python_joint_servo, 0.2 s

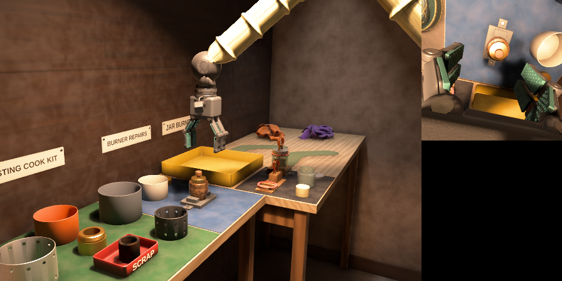R joints 142 -1 12 94 -9 -48 111, 795 -110 1041, 2 0 -100, 100 -10 2, 89. Torso joints 628. Base. Camera 320 854 1298, 42 -88 -22, -90 -43 1
arm.servo_j([2.476, -0.011, 0.205, 1.642, -0.160, -0.831, 1.943])
arm.gripper.move(0.089)
torso.move(0.628)
base.move(0.000, 0.000, 0.000)

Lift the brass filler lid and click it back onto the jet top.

arm.servo_j([2.553, 0.005, 0.208, 1.695, -0.156, -0.861, 1.939])
arm.gripper.move(0.105)
